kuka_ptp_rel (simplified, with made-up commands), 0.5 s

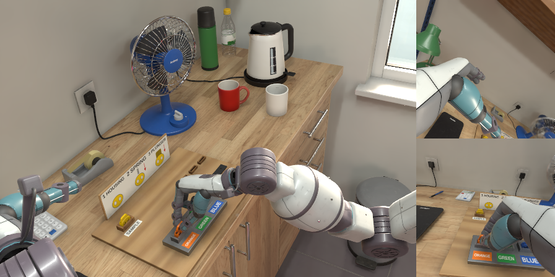R joints 47 13 -20 118 5 -84 53, 751 -74 79, 31 37 -88, 92 -35 18, 0, tips 21 48 153, 24 68 156, 9 56 78. L joints 75 34 -5 104 60 -76 73, 814 241 457, 31 -87 -37, -94 -34 1, 119, tips 21 13 152, 30 -130 154, 6 -130 154. Torso joints 479. Camera 357 549 873, 35 -72 -60, -92 -38 -8

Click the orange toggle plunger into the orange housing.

R: PTP_REL {A1 4.99, A2 -0.23, A3 0.30, A4 -4.29, A5 6.06, A6 -8.91, A7 1.27}
L: PTP_REL {A1 0.06, A2 0.04, A3 0.03, A4 0.20, A5 0.00, A6 -0.10, A7 0.14}
